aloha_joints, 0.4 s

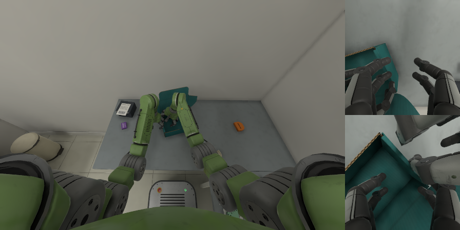R joints -19 17 21 68 156 117 100, 553 38 79, 7 30 -95, 44 85 30, 70, tips 18 -43 147, 18 43 147, -18 43 146, -18 -43 147. L joints -11 2 30 84 116 152 35, 498 116 104, 3 0 -100, 4 100 0, 49, tips 18 32 147, 18 -33 147, -18 -33 147, -18 32 146. Torso joints 759. Base. Head 0 55. Camera 104 0 795, 57 0 -82, 0 -100 0
[-0.196, 0.040, 0.516, 1.472, 2.029, 2.649, 0.617, 0.39, 0.018, 0.032, 0.147, 0.018, -0.033, 0.147, -0.018, -0.033, 0.147, -0.018, 0.032, 0.146, -0.339, 0.290, 0.366, 1.184, 2.717, 2.050, 1.738, 0.56, 0.018, -0.043, 0.147, 0.018, 0.043, 0.147, -0.018, 0.043, 0.146, -0.018, -0.043, 0.147, 0.759, 0.000, 0.000, 0.000, 0.001, 0.961]

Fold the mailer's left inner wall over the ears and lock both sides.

[-0.197, 0.037, 0.519, 1.474, 2.027, 2.651, 0.616, 0.39, 0.018, 0.032, 0.147, 0.018, -0.032, 0.147, -0.018, -0.033, 0.147, -0.018, 0.032, 0.146, -0.325, 0.280, 0.421, 1.188, 2.629, 2.157, 1.628, 0.46, 0.018, -0.036, 0.147, 0.018, 0.034, 0.146, -0.018, 0.033, 0.146, -0.018, -0.033, 0.146, 0.759, 0.000, 0.000, 0.000, 0.001, 0.961]
